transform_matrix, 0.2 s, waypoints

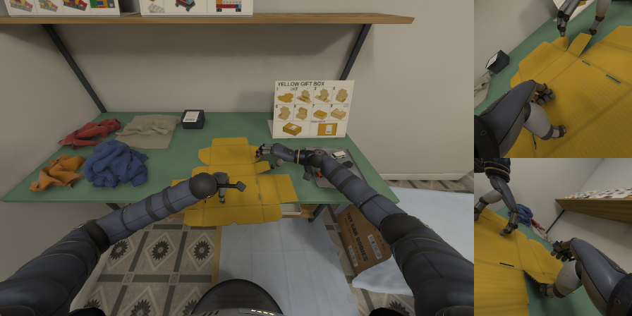R 619 -121 52, 24 60 -76, 28 71 65, 66, tips 15 6 124, 22 87 125, 4 87 125, -12 87 122, -28 89 109. L 478 50 17, -1 -9 -100, -100 9 0, 62, tips 16 -7 124, 21 -84 125, 5 -84 123, -12 -85 122, -27 -87 109. Base. Head 0 46. Camera 128 -1 575, 70 0 -72, 0 -100 0
right matrix: -0.930 0.279 0.240 0.619 0.368 0.707 0.604 -0.121 -0.002 0.650 -0.760 0.052; gripper: 0.066; thumb: 0.015 0.006 0.124; index: 0.022 0.087 0.125; middle: 0.004 0.087 0.125; ring: -0.012 0.087 0.122; little: -0.028 0.089 0.109
left matrix: -0.093 -0.996 -0.013 0.478 -0.991 0.093 -0.094 0.050 0.095 0.005 -0.995 0.017; gripper: 0.062; thumb: 0.016 -0.007 0.124; index: 0.021 -0.084 0.125; middle: 0.005 -0.084 0.123; ring: -0.012 -0.085 0.122; little: -0.027 -0.087 0.109
base: 0.000 0.000 0.000
head: 0.001 0.799

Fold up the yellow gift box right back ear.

right matrix: -0.933 0.278 0.228 0.621 0.360 0.721 0.593 -0.117 0.000 0.635 -0.772 0.054; gripper: 0.065; thumb: 0.015 0.008 0.124; index: 0.022 0.086 0.126; ring: -0.012 0.088 0.122
left matrix: -0.088 -0.994 -0.063 0.472 -0.992 0.093 -0.083 0.053 0.089 0.055 -0.995 -0.003; gripper: 0.066; thumb: 0.017 -0.003 0.125; index: 0.021 -0.084 0.126; middle: 0.004 -0.083 0.125
